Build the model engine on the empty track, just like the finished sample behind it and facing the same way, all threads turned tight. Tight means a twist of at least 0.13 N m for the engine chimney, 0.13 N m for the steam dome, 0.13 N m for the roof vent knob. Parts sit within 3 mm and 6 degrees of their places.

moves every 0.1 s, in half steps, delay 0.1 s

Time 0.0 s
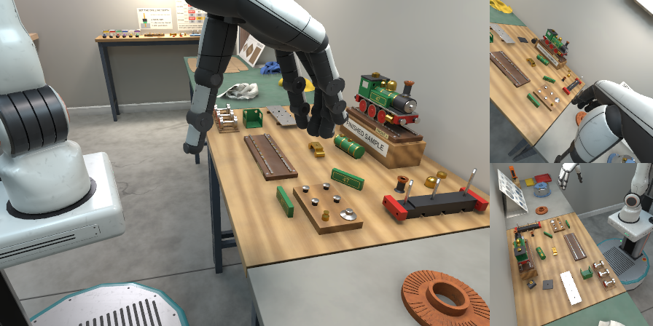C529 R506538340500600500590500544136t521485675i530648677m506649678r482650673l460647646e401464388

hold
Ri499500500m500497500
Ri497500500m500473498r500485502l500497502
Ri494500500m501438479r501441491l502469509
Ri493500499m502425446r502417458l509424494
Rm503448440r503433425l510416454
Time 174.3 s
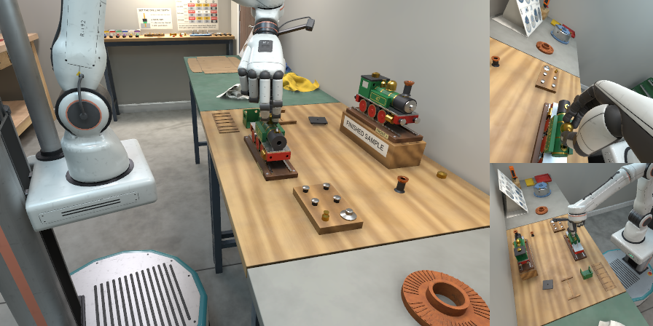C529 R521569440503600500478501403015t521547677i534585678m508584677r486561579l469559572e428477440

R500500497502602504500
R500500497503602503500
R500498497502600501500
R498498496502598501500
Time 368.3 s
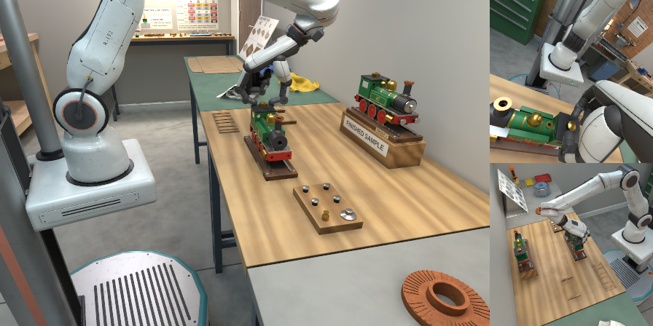C529 R517570460501600501400501501015t524541654i524593656m509562605r486557591l469556583e451486442

R496500499497398500500l500499501
R494498498497398500500
R497496497497396500500
R498498496497396500500
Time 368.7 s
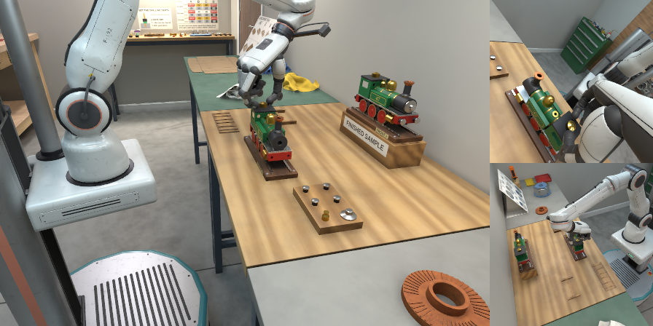C529 R516571459500600501432501426015t524541654i524593656m509562606r486557594l469556584e441482447

R498498496498398499500
R497498497498396499500
R497496497498398499500
R498496496500398497500
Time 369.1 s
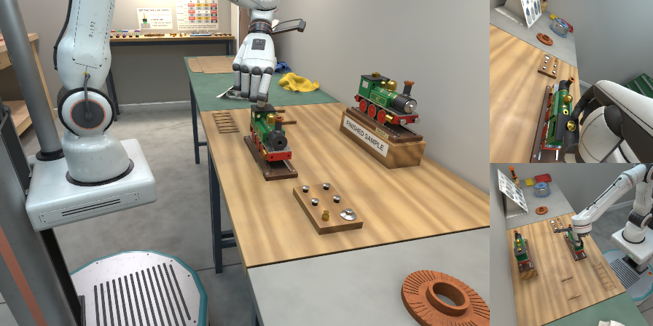C529 R516571459499600500494500400015t524541654i524593656m509562606r486557594l469556584e427477444

R499498494501400498500
R500498497501400498500
R498498499500406497500
R498498499503410497500
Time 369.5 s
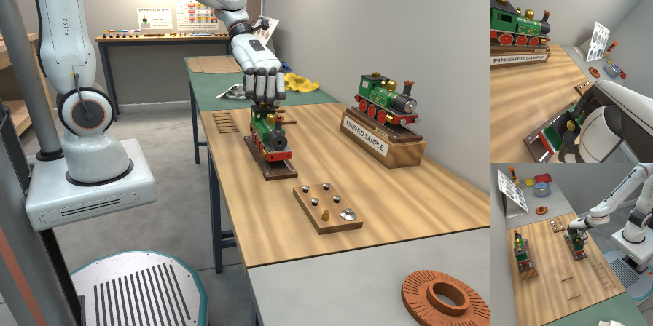C529 R517571458499600500565501424015t524541654i524593656m509562606r486557594l469556584e407474432

R501498498503418497500
R501496498503432497500
R501498498503444497500
R501498498503454497500
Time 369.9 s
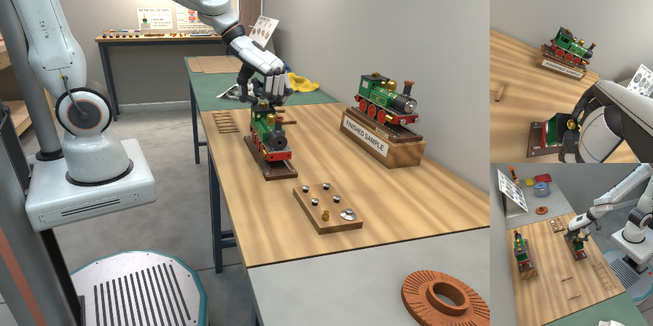C529 R517571458499600499598501481015t524541654i524593656m509562606r486557594l469556584e391475426

R501498498501460498500
R500498500501464498500
R500498500501466498500
R501500498503468500500
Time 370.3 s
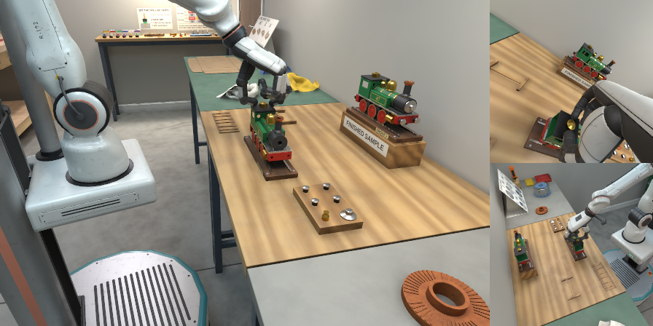C529 R517570458500600498600500507015t524541654i524593656m509562606r486557594l469556584e389475427

R501500498503470500500
R501500498503470500500
R500498500503468500500
R500500500503466500500
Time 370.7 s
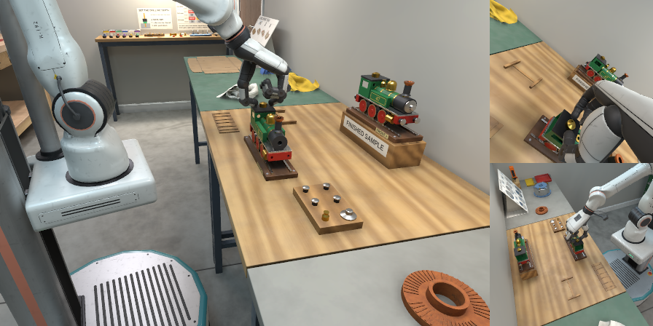C529 R517571458500600499595500531015t524541654i524593656m509562606r486557594l469556584e390475429

R500500500500466500500
R503498500500462500500
R503500500502458501500
R502500501502452501500
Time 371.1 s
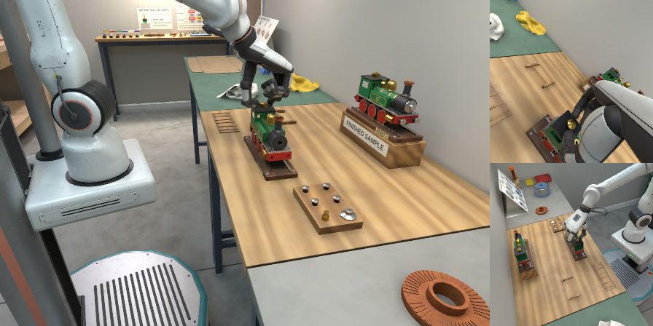C529 R517570458501600499583500556015t524541654i524593656m509562606r486557594l469556584e395474431

R500500500502446501500
R500500500502442501500
R500502500502436501500
R500502500502430501500
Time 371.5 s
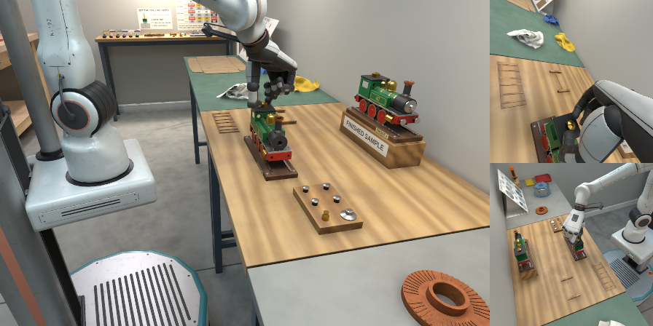C529 R518570459501600499554500584015t524541654i524593656m509562606r486557594l469556584e406474432

R502500501500424503500
R500500503500420503500
R499502502499416504500
R497504500499416504500
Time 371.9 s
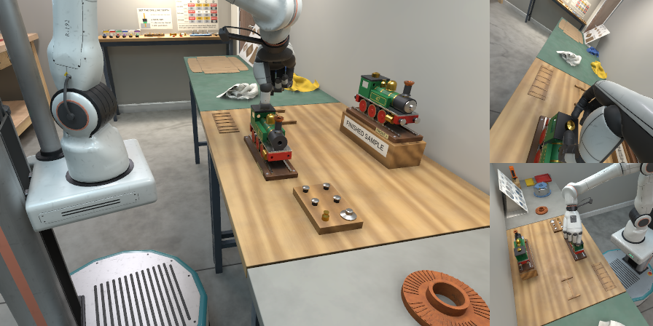C529 R518570459502600500500500600015t524541654i524593656m509562606r486557594l469556584e424475431

R497502500499424504500
R497502500497434503500
R497502500497454503500
hold
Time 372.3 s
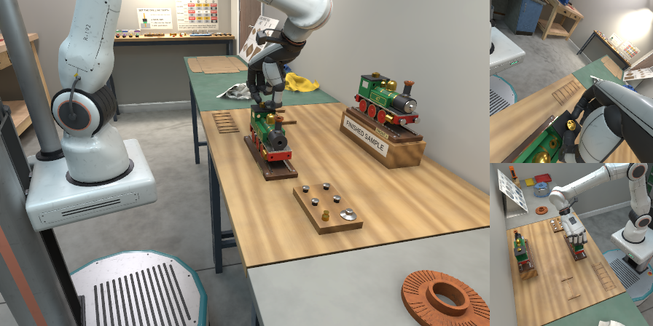C529 R518570460502600501446500584015t524541654i524593656m509562606r486557594l469556584e439480432

hold
R498498499499500502500
hold
hold
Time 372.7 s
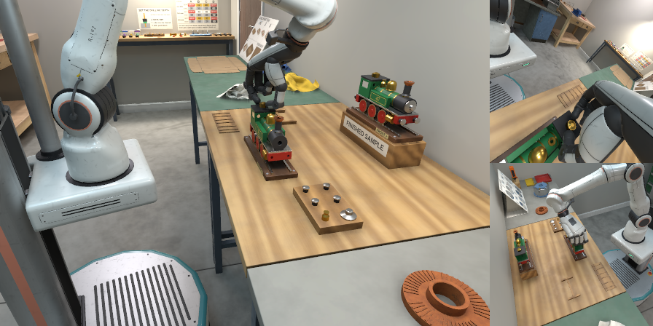C529 R518571460501600500439500579015t524541654i524593656m509562606r486557594l469556584e442481433

Rt500504500i501495500
R496498499
Rt500504500i501495500
Ri500495500
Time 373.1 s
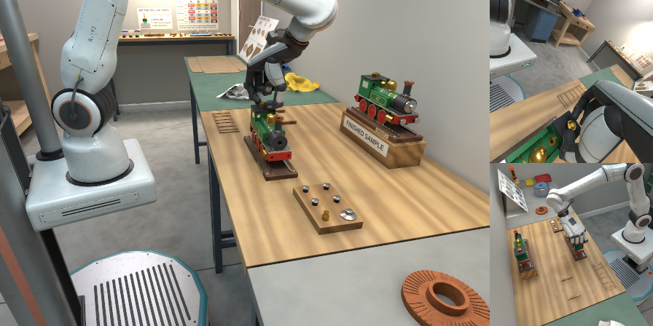C529 R517571460501600500439500579009t525545654i525588656m509562606r486557594l469556584e442481433

Rt500498500i500495500
Rt500497500i500495500
Rt500501500i500499499m500500499r500500499
R498500499500504500500t501505498i501496497m500500496r500501496l501500497
R500500497500522500500t501508497i502494496m500499495r500500496l501501496
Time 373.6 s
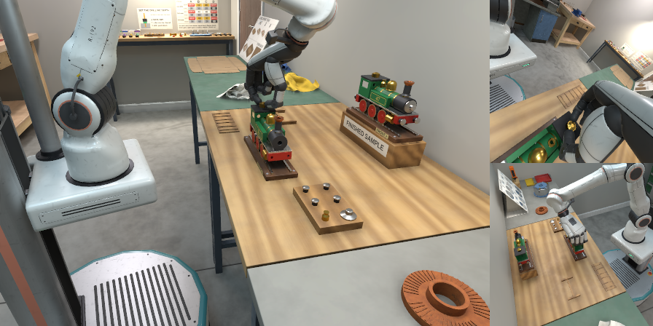C529 R517571460501600500439500579008t524543655i525584657m509562605r486557594l469556584e442481433

R500498497500544500500i501495498m500500495r500500496
R500496497500566500500i500495498m500500495r500500496l501501496
R500498497500580500500i501494497m500500496r500500496
R498498496501586498500t500507498i501492497m500500496r500501496l501501497
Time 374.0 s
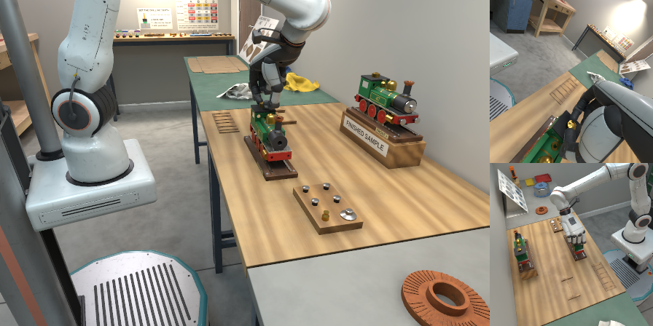C529 R518571460500600499465501594005t525546653i526584656m509562599r486557588l470557580e435479432

R498496496501586496500m500500496r499501496l500501497
R498496496501582496500t501507498m500500496r499501496l500501497
R499498494501576496500m500500496r499501496l500501497
R499498494500572497500
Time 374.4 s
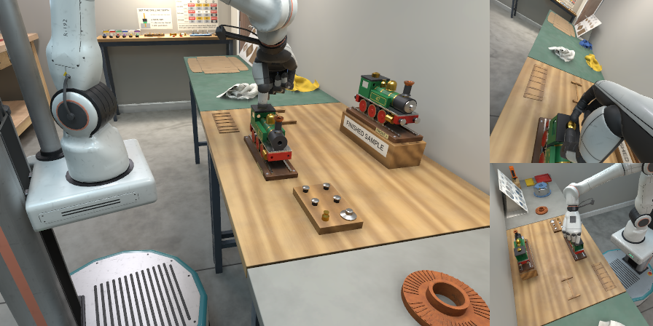C529 R518571459499600500535501594005t524547654i525584656m509562593r486558583l470558575e412474431

R497498495500566497500m500502498r500502498l500501498
R497498495498560496500
R497498497498552496500
R498498496500548497500m500501499r499502499
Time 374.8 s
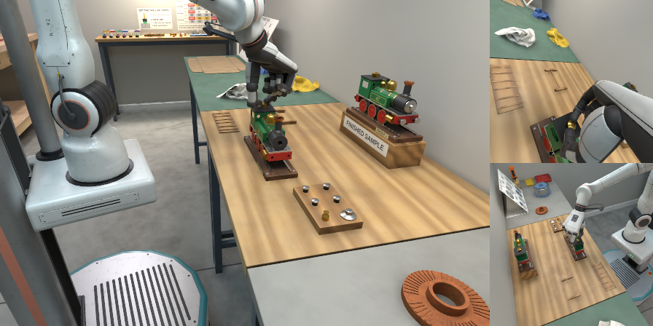C529 R517571459499600500570501571005t525547654i525584656m509563590r486560580l469559573e401474432

R498498496500544497500
R497500497498538499500
R497500497498534499500
R498500496498534499500
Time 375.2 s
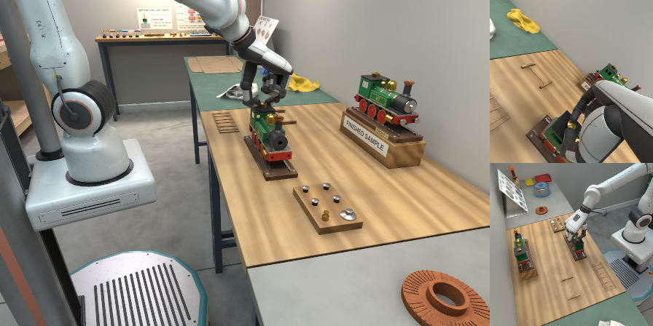C529 R517571458499600500591501541006t525547654i525584656m509564589r485561580l469560572e391475430

R498500499498532499500
R498500499498530499500
R498500499500530500500
R498500499500532500500
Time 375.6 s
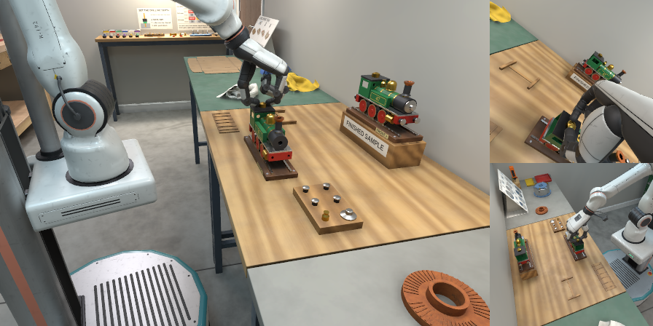C529 R517571458500600500598500520006t525547654i525584656m509564589r485561580l469560572e389475429

R497500497500534500500
R497500497500536500500
R498500499498540499500
R498500499498548499500
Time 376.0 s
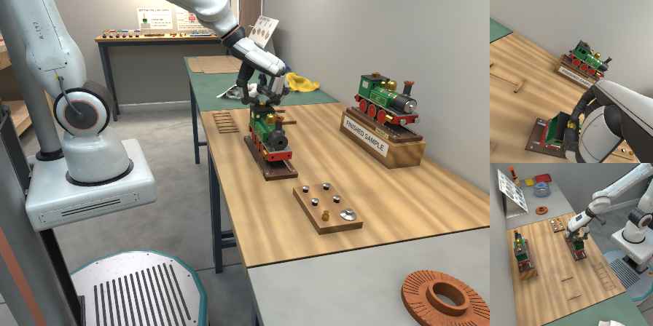C529 R517571458500600501600500495006t525547654i525584656m509564589r485561580l469560572e389475427

R498500499500556500500
R498500499499568502500
R498500499499580502500
R497500500497590500500
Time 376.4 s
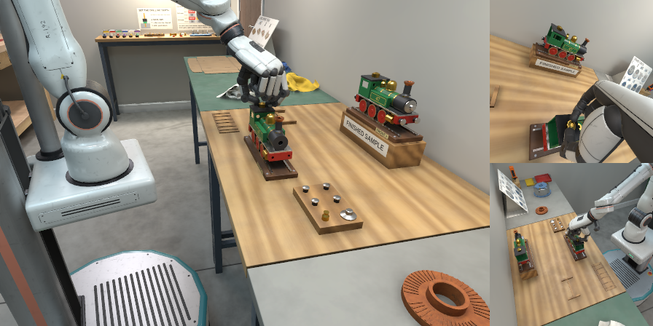C529 R516571458500600501585500447006t525547654i525584656m509564589r485561580l469560572e400474428

R497500500499594502500
R499502502499600502500
R499502502500602503500t500508498i501492497
R499504504499604504500
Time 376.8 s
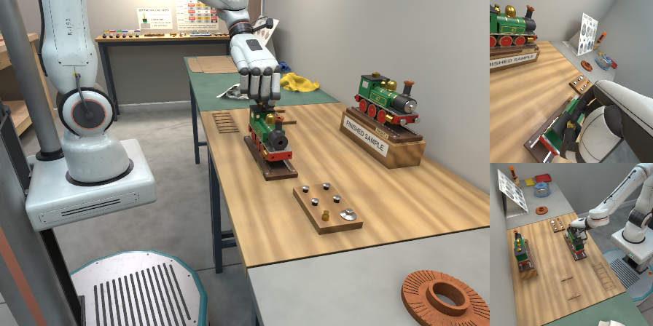C529 R516570458502600501537500407006t525546654i526583656m509564589r485561580l469560572e414474436

R499504504501602506500
R500504503502604504500
R500504503503604503500
R502506504503602503500
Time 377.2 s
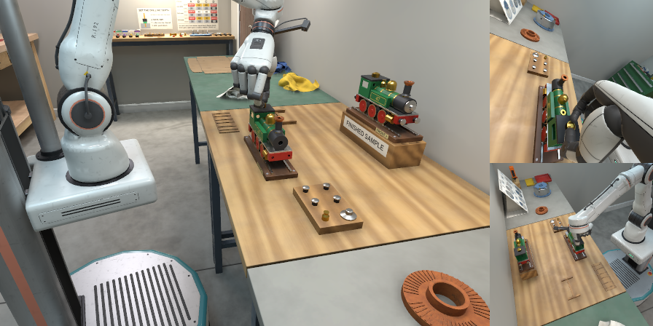C529 R516570459502600500460500408005t523547655i525583657m509564589r485561580l469560572e434480446

R502506504503604503500
R503504503503600503500
R503504503503600503500
R503504503504594501500
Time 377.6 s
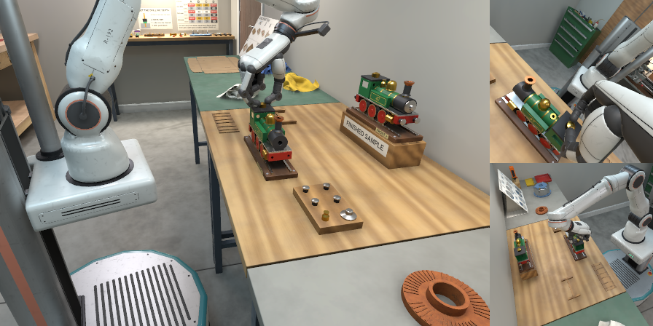C529 R516570459501600499407501463005t524547654i525583657m509564589r485561580l469560572e448486446

R504504501504584501500
R504504501504568498500
R503504500504554498500
R503504500504530498500
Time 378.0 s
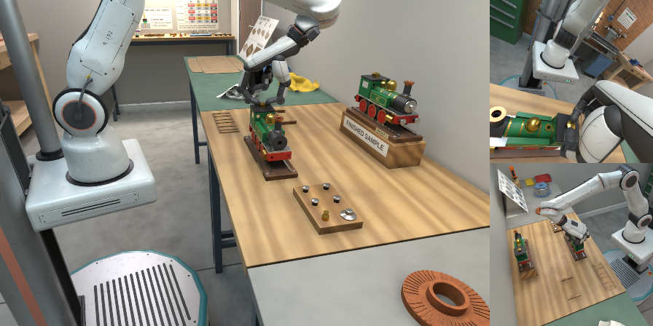C529 R516570460500600498403500525005t524547654i525584657m509564589r485561580l469560572e451486440

hold
R500504500504500498500
hold
Rt501505498i501494497
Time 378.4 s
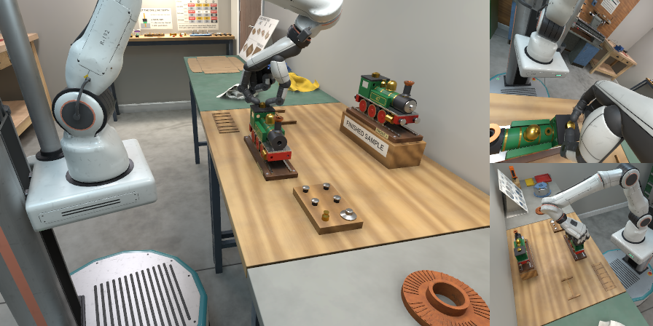C529 R517570460500600499408500538005t524547654i525583657m509564589r485561580l469560572e450485438

Rt500502499i500498499
Rt500499500i500501500
R503502500t500499500
Rt500498500i500502500
Rt500497500i500502500
Rt500494501i499507500m500499502r500499502l500499502
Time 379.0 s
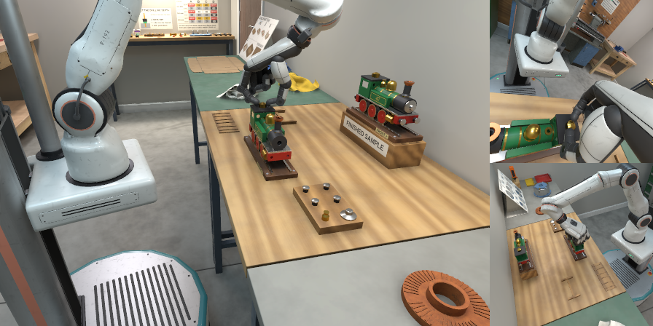C529 R517571460500600499407500538008t524545654i525586657m509564589r485561580l469560572e450485438

Ri499508500m500499508r500500505l500500504
Rt500498501i499505500m500499508r500497508l500499505
Ri500501500m499500509r500499504l501497508
R498498499500496500500t500501500i500499500m499499508r501496506l502496505
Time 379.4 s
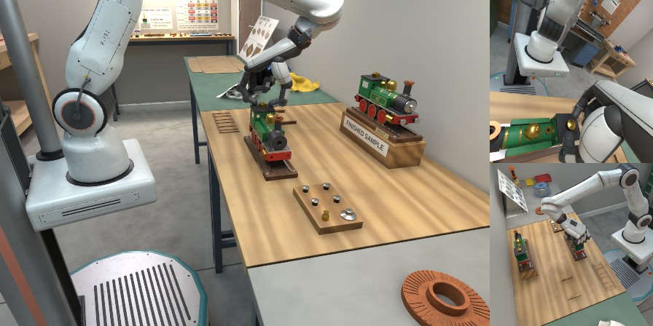C529 R517571460500600500407500538017t524540655i524594657m509563597r485559586l468558577e450486438

R496498499500480500500m500499506r501497505l501498504
R496500499500458500500m500500503l501500503
R496500499500436500500m500500502r500500503
R496500499500420500500r499501502
